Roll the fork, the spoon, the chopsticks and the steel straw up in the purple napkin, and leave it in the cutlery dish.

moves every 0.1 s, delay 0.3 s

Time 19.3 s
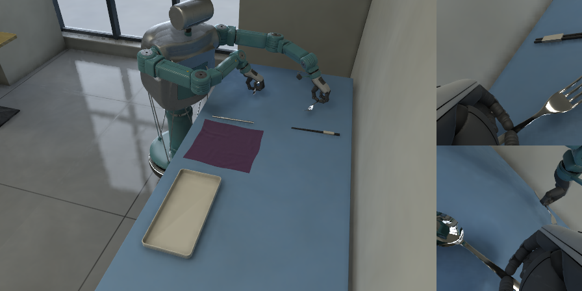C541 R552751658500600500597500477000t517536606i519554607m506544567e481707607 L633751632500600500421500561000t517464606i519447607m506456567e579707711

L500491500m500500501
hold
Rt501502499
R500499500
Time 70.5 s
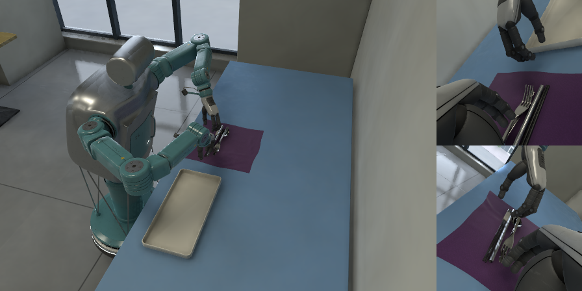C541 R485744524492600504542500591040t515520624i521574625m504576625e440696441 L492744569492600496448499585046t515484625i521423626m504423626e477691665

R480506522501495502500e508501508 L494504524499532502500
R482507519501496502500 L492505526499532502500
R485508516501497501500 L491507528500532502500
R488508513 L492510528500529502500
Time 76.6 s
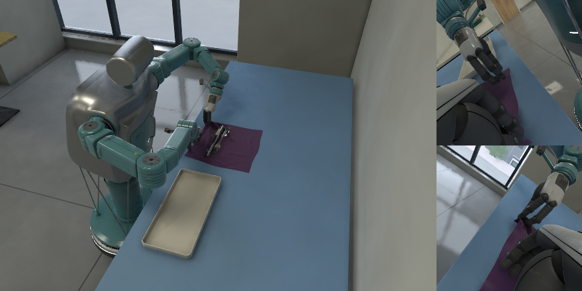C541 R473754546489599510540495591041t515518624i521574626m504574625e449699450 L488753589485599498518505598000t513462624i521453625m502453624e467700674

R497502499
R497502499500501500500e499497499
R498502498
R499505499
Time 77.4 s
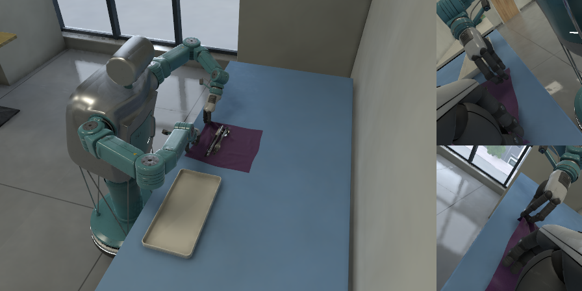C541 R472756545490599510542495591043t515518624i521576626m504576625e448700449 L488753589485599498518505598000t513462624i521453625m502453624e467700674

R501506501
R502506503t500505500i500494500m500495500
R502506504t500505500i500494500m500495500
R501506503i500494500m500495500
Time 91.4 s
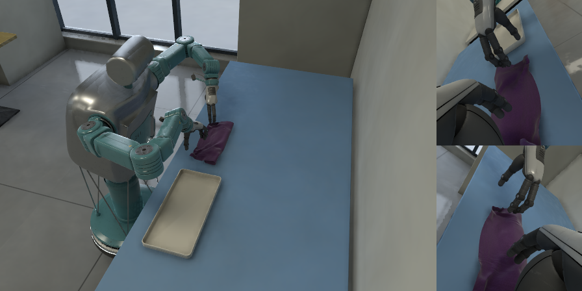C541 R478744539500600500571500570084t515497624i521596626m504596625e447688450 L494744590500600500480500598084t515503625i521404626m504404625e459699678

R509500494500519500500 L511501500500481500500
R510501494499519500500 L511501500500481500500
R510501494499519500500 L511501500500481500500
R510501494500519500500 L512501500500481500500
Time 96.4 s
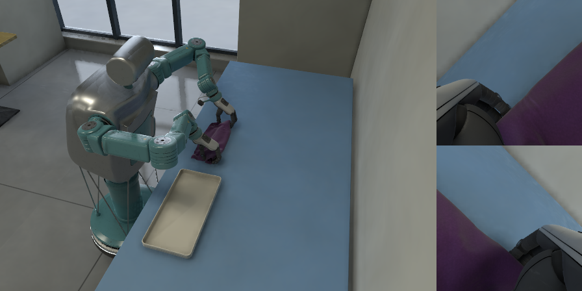C541 R493759528498600501596502471029t515523625i521568626m504566625e457693465 L511759590498600500405498530034t515482625i521429626m504437626e473699669

Rt500506500i500493500m500495500 Lt500493499i500507499m500506499
Rt500505500i500493499m500495500 Lt500493499i500507499m500506499
Rt500506500i500492499m500495500 Lt500494500i500506500m500506500
Rt500506500i500493500m500495500 Lt500495500i500505500m500505500
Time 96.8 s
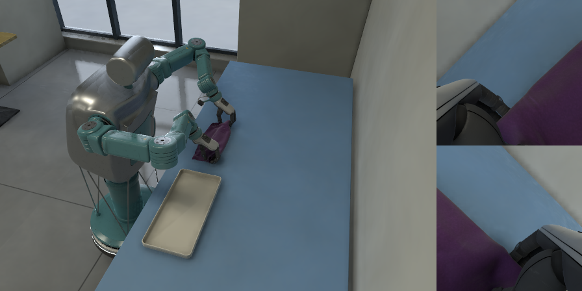C541 R493759528498600501596502470017t515528625i521561626m504559625e457693465 L511759590498600500405498530020t515476625i521437626m504444626e473699669

Rt500506500i500494500m500495500 Lt500495500i500506500m500504500
Rt500507499i500493498m500494499 Lt500494500i500507500
Rt500507499m500494499 Lt500494500i500507499
Rt501513496i499493497m500496498 Lt500493500i500507498
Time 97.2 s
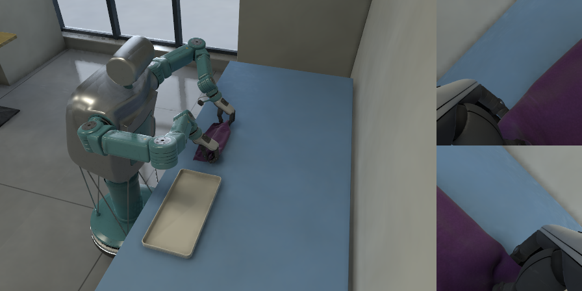C541 R493759528498600501596502471004t515534625i522553626m504553626e457693465 L511759590498600500405498530005t515469625i521445626m504452625e473699669

Rt502522493i498489496m501494497 Lt500495499i499504499
Rt502528490i498486494m501492496 Lt501488496i499508497m500503498
Lt502481493i498513495m501505497
Rt503527490i499485493 Lt503476491i498516493m501507496
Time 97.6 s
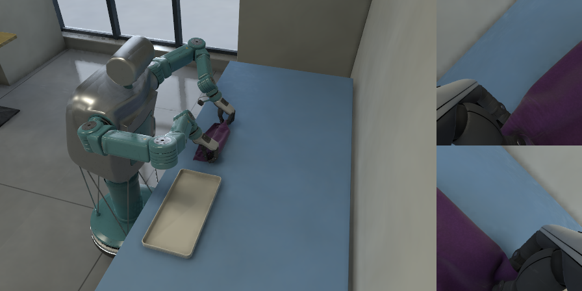C541 R493759528498600501596502470001t515533626i522549625m504550626e457693465 L511758590498600500405498530000t515466626i522449626m504453626e473699669

Rm501493496
L500500500
R500500500
R500501500 L500501500
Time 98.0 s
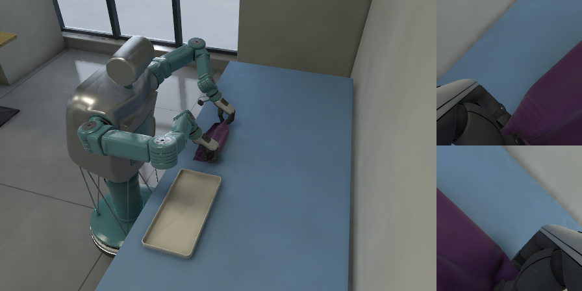C541 R493759528498600501596502470000t514534626i518549625m504549626e457693465 L511758590498600500405498530000t513464625i521451625m504457624e473699669

hold
R500500500 L500500500
hold
R500501500 L501501500
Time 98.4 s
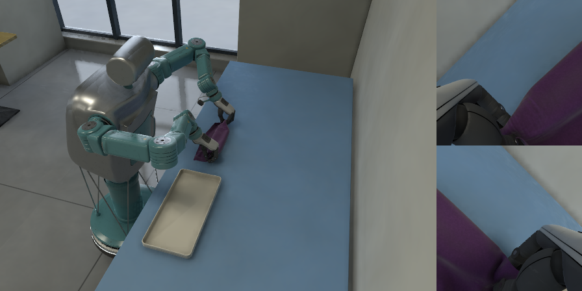C541 R493759528498600501596502470000t515536625i524549625m504548625e457693465 L511758590498600500405498530000t513463625i520450625m504458623e473699669

hold
L500500500
R501500500
R501499500 L500499500
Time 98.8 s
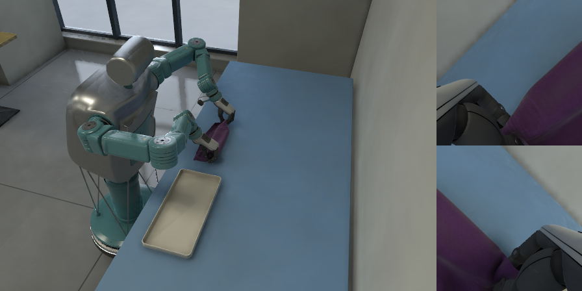C541 R493759528498600501596502470000t515536625i524549625m504548625e457693465 L511758590498600500405498530000t513463624i520451625m504458623e473699669

R500498500 L500498500
R500496500 L500496500
R500492500 L500492500
R500488500 L500488500
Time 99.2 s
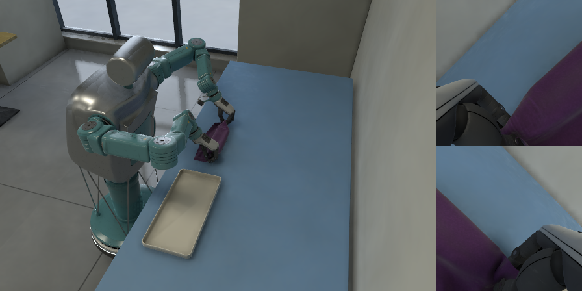C541 R494758528498600501596502470000t515536625i524549625m504548625e457693465 L511758590498600500405498530000t513463624i520451625m504458623e473699669

R500483500 L500483500
R500478500 L500478500
R500474500e496483499 L500474500e499488499
R500472500e495481499 L500472500501500500500
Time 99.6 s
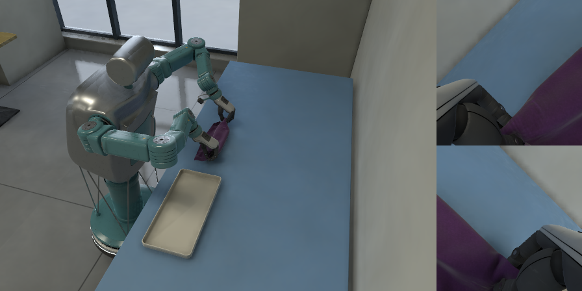C541 R493755528498600501596502470000t515536625i524549625m504548625e457691464 L511755590498600500405498530000t513463624i520451625m504458623e473698669

R500473500 L501472500
R500476500 L500475500
R500483499 L500483500
R500491499
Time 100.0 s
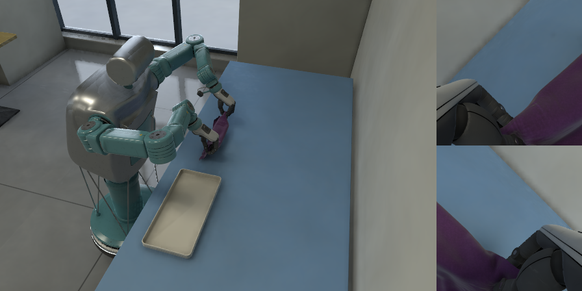C541 R493745528498600501596502471000t515536625i524549625m504548625e455685464 L511745590498600501405498530000t513463624i520451625m504458623e472694669

R500498500
hold
hold
hold
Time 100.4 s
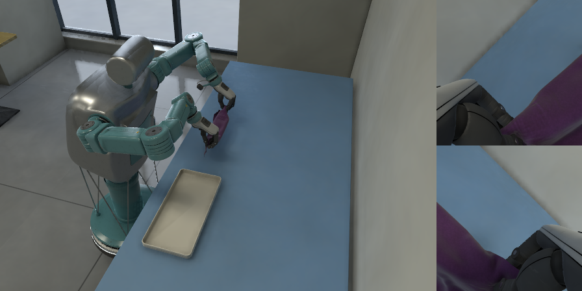C541 R493737528498600501596502470000t515536625i524549625m504548625e454681464 L511737590498600501405498530000t513463624i520451625m504458623e472691669

hold
hold
hold
hold
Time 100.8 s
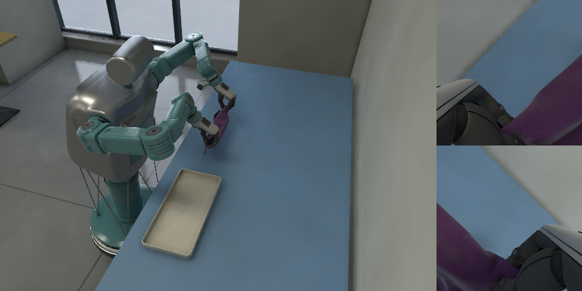C541 R493738528498600501596502470000t515536625i524549625m504548625e454681464 L511737590498600501405498530000t513463624i520451625m504458623e472691669

hold
hold
hold
hold
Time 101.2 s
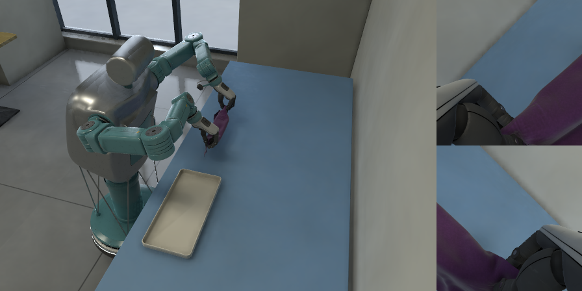C541 R493738528498600501596502470000t515536625i524549625m504548625e454681464 L511738590498600501405498530000t513463624i520451625m504458623e472691669

hold
R501499488498500494500 L501499488498500494500
R502499474497500489500 L502498474496500489500
R502498462497500487500 L502498462496500487500
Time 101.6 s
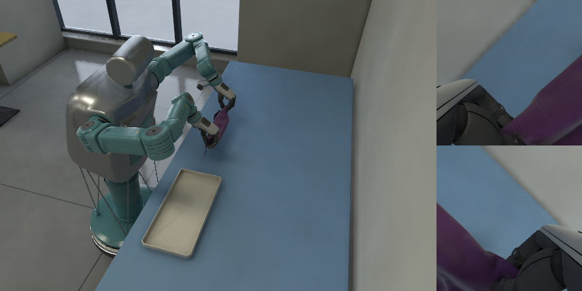C541 R493738528498600501596502470000t515536625i524549625m504548625e454681464 L511738590498600501405498530000t513463624i520451625m504458623e472691669

R503498455496500486500e477500465 L503498455496500486500
R505498448496500486500e470501461 L504499448496500486500
R506498442496500486500e463506457 L506498442496500486500
R506499438496500487500e456513454 L506498438496500486500
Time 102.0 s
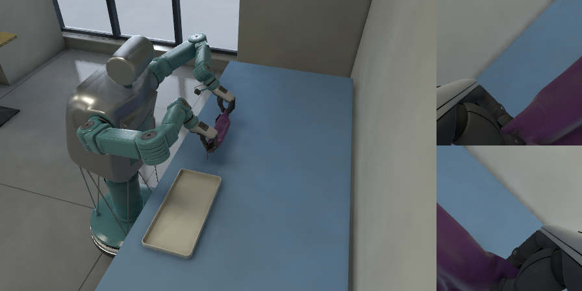C541 R495737516514599496595486471000t515536625i524549625m504548625e447681452 L513737578513599496405514529000t513463624i520450625m504458623e482689659

R506499438496500487500e451516456 L505498437496500486500
R506498438496500486500e447518461 L506498437496500486500
R506498438496500486500e445520467 L506498437496500486500
R506498437496500486500e444520474 L506499438496500486500
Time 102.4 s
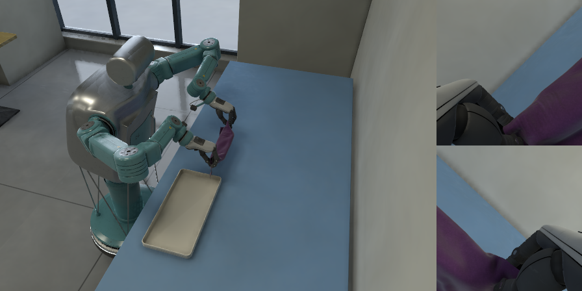C541 R498736494531595491591468472000t515537625i524549625m504548625e434684438 L515736556531595491409532528000t513463625i520451625m504458623e494687639

R506498437496500486500e445520480 L506499438496501486500
R505499437496501486500e450518486 L505499438496501486500
R505501436496501487500 L505501437496500487500
R502503437498500492500 L502503437498500492500e485514443
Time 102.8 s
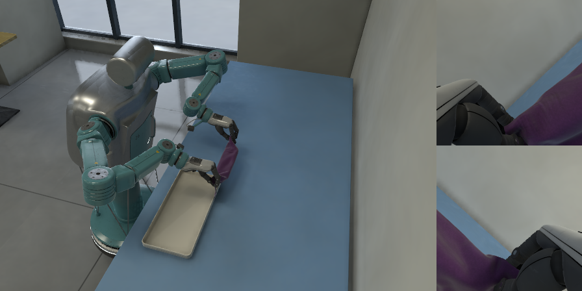C541 R501735464551585485581447475000t515537625i524549625m504548625e405694422 L519735526551585485419553525000t513464625i520451625m504458623e499689602

R498505439 L498505439e482523449
R493509446500500499500 L493509446499501499500e482535458
R490515455 L491516456e481543466
R488520469 L490521470e483541476
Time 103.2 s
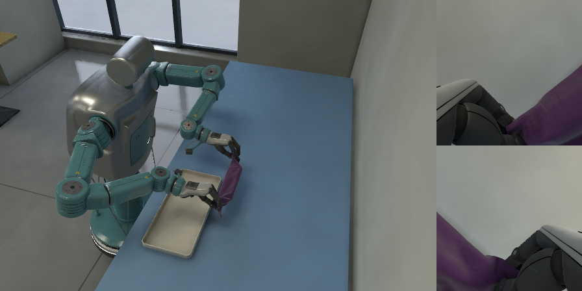C541 R502736437562576482572435477000t514537625i524549625m504548625e388700420 L520735499563576482428565523000t514464625i520450625m504458623e493697578

R487521482 L489522483e486536486
R484516495 L485517495e491528495
R480509503 L480510503e496513499
R473504508 L474505508e499503499
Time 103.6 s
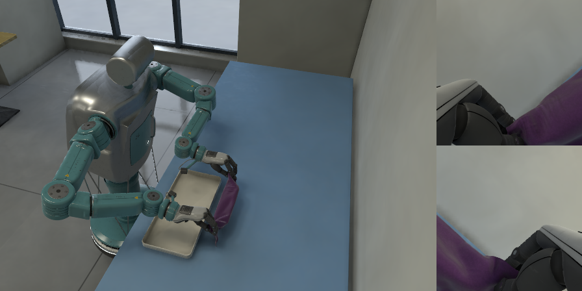C541 R498743420563576482572435477000t514537625i524549625m504548625e381703421 L515742482563576481428566522000t514464625i520450625m504458623e486713567

R469501509 L470503510501500500500e499500498
R467501509500500502500 L467501510501500502500
R467502510501500504500 L466501510502500504500
R468504510502500506500 L468505509502500507500
